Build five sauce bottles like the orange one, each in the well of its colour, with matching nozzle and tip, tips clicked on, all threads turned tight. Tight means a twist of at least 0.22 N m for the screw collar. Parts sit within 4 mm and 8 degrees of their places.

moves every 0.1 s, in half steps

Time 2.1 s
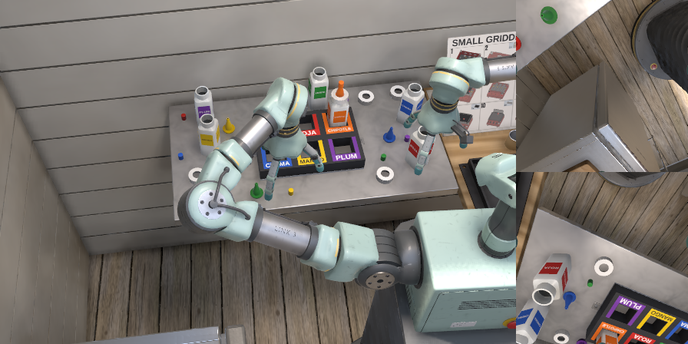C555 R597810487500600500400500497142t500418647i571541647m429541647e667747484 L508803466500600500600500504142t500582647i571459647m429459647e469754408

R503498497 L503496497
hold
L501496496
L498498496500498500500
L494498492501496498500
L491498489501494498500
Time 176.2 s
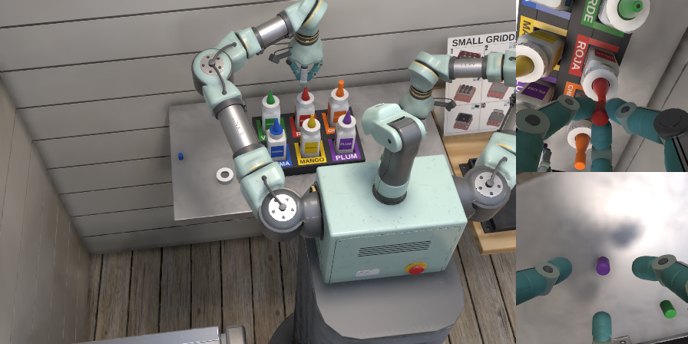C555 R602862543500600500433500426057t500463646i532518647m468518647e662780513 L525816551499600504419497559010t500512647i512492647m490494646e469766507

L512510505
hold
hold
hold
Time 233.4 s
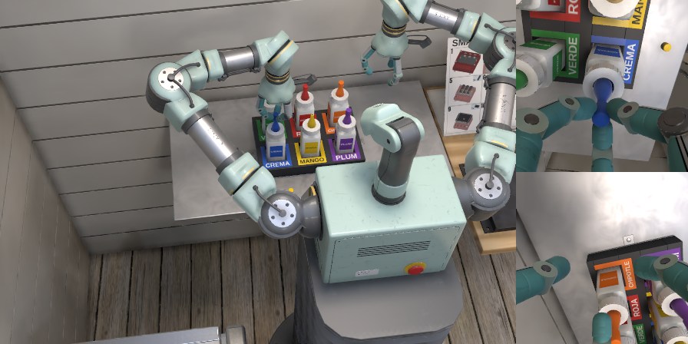C555 R579817556499600501439500421060t500462646i533519646m467519646e640768521 L504823525497600503567504426009t500513646i512493646m490494646e445757487

L501504498
hold
hold
hold
L501502498t500483491i479513485m522511485
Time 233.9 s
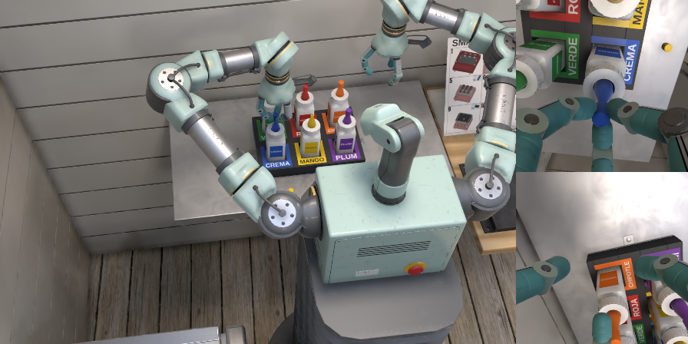C555 R579817556499600501439500421060t500462646i533519646m467519646e640768521 L504823525497600503567504426009t500513646i512493646m490494646e445757487

L501508498t500474483i468519473m532517472
L500514497t500472481i466520469m534519468
L500518497m533519469
L500518497i465519469m531520471
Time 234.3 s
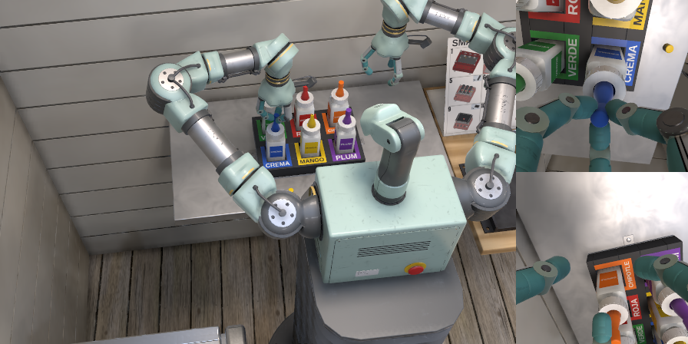C555 R579817556499600501439500421060t500462646i533519646m467519646e640768521 L504825525497600504567504425007t500512645i513495646m493493644e445758488

L500518497i464518469m529520473
Lm528521473
hold
L500510497499500502500
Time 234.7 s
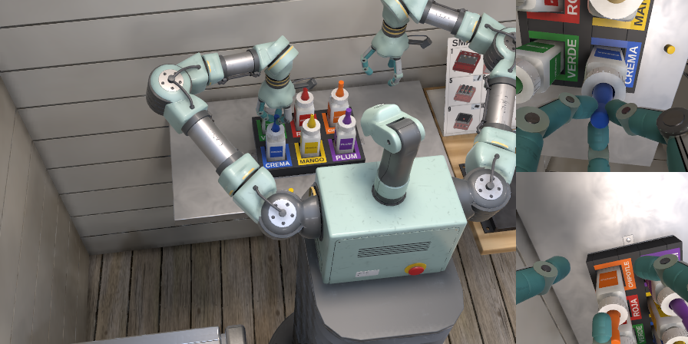C555 R579816556499600501439500421060t500462646i533519646m467519646e640768521 L504826525497600504567505426007t500511645i513495646m494493644e445759488

Li463517468m527522474
hold
hold
L500504497t500486492i479510487m515512489
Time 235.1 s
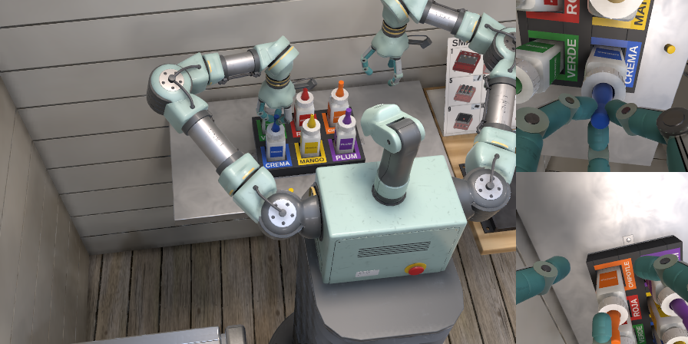C555 R579817556499600501439500421060t500462646i533519646m467519646e640768521 L504827525497600504567505426007t500511645i512494645m494492644e445759488

L500500497t500501500i500501500m501500500
L500498497500502500500t500501500i501500500m499499500
L500496497t500502500i502499500m498499500
L500496497500502500500t500503500i502498500m497499500
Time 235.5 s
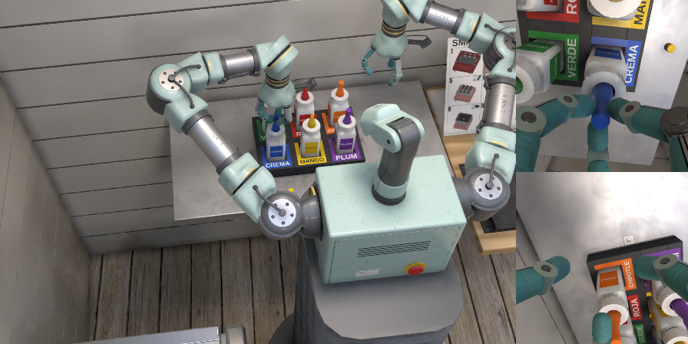C555 R578817556499600501439500421060t500462646i533519646m467519646e640768521 L504826525497600504566505425013t500514645i515493646m492491644e445759488

L503494497500502500500t500505500i503497500m494498501
L503486497500500500500t500506500i503497500m492498501
L503476497500498500500t500504501m493499502
L501466498498498499500
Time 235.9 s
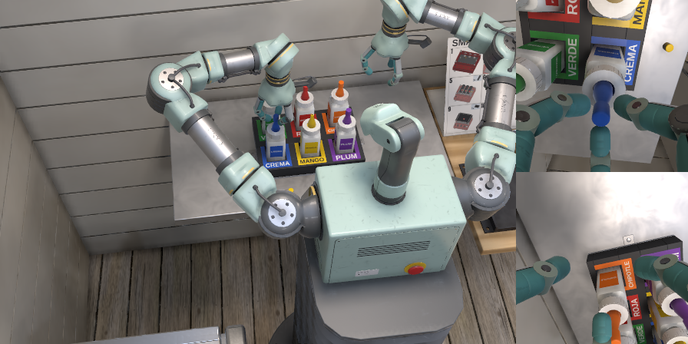C555 R579817556499600501439500421060t500462646i533519646m467519646e640768521 L504824525497600503566505425024t500520646i518490646m484489646e445758488

L501462498497498497500t500501501
L503468500495500496500m499500501
L501478498494500495500
L501488498m499500500
